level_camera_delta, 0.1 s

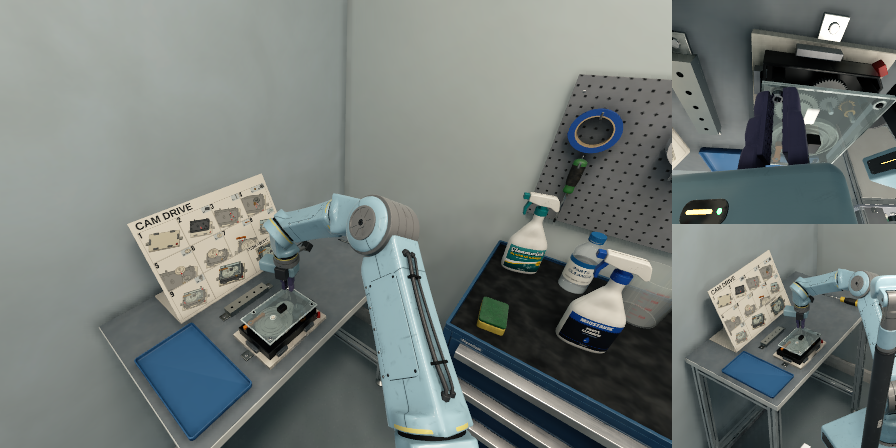R -132 611 639, 0 100 -1, 94 0 -33, 10. Base. Camera 683, 0 53 85, 100 0 0

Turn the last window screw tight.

R499501498501553500490 B500500500
